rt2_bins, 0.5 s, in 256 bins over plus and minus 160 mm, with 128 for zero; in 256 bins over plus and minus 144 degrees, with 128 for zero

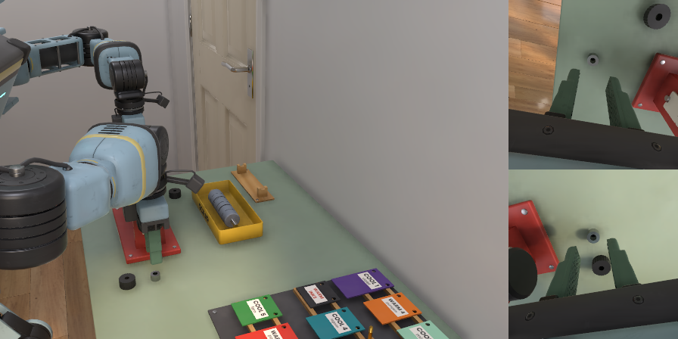R 458 -134 862, 0 0 -100, 26 -96 0, 33. L 385 251 888, 0 0 -100, 26 -96 0, 33. Base. Camera 564 -938 1381, 9 91 -41, 100 -10 0

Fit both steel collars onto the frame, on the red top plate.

0 128 128 128 128 128 128 177 128 128 109 128 128 128 180 128 128 128
